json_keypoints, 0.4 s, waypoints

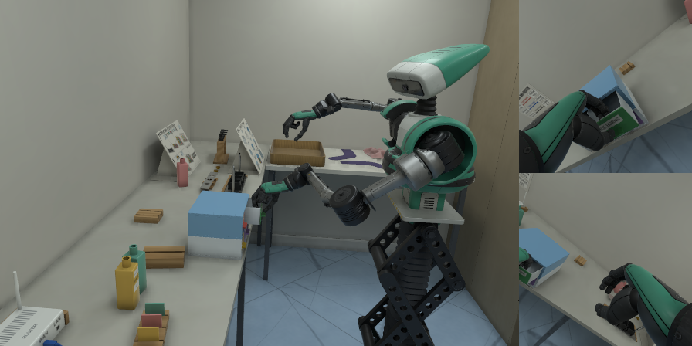R 435 -336 365, 34 3 -94, 94 9 34, 26, tips 15 27 124, 23 67 125, 7 67 125, -10 40 66, -22 39 59. L 533 -84 133, 34 3 -94, -94 -6 -34, 20, tips 15 -29 124, 24 -64 126, 6 -64 125, -10 -40 64, -22 -40 58. Base. Camera 429 1399 719, 8 -95 -29, -100 -9 4
{"right": {"points": [393.9, -339.1, 477.8, 413.5, -338.0, 357.2, 456.4, -333.9, 372.9], "thumb": [15.3, 26.5, 124.1], "index": [23.4, 67.3, 125.5], "middle": [6.5, 67.5, 125.1], "ring": [-9.7, 40.2, 66.1], "little": [-21.6, 38.7, 59.0]}, "left": {"points": [492.2, -87.5, 246.0, 514.4, -85.2, 126.4, 551.9, -82.6, 140.1], "thumb": [14.8, -28.9, 124.2], "index": [23.5, -63.7, 125.6], "middle": [6.2, -64.1, 125.5], "ring": [-10.1, -40.0, 64.2], "little": [-21.9, -39.7, 58.3]}, "base": [0.0, 0.0, 0.000]}

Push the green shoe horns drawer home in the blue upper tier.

{"right": {"points": [393.8, -338.9, 477.9, 413.4, -337.8, 357.3, 456.3, -333.7, 373.0], "thumb": [15.5, 26.5, 124.1], "index": [23.3, 67.4, 125.5], "middle": [6.5, 67.6, 125.1], "ring": [-9.7, 40.2, 65.6], "little": [-21.4, 38.8, 59.1]}, "left": {"points": [492.3, -87.9, 256.8, 514.4, -85.5, 137.1, 552.2, -82.8, 151.0], "thumb": [14.8, -29.0, 124.2], "index": [23.5, -63.8, 125.6], "middle": [6.2, -64.2, 125.4], "ring": [-10.1, -40.0, 65.7], "little": [-21.1, -39.2, 59.6]}}
